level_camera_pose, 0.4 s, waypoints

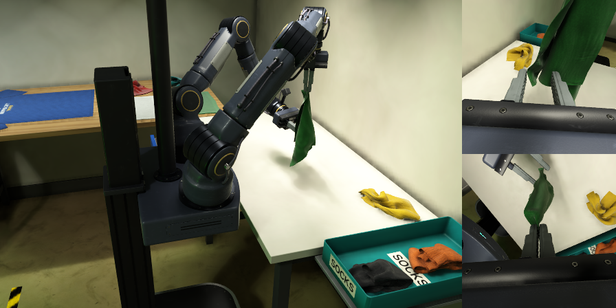R 260 397 1314, 0 100 0, 99 0 -15, 2. L 279 583 1384, 60 26 -76, -79 0 -62, 36. Base. Camera 1568, 0 44 90, 100 -1 0
R565599578500600500599500485002 L570646596560526424421500438036 B500500500

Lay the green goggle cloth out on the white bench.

R565599578500600500599500485005 L570646596560526424421500438026 B500499500
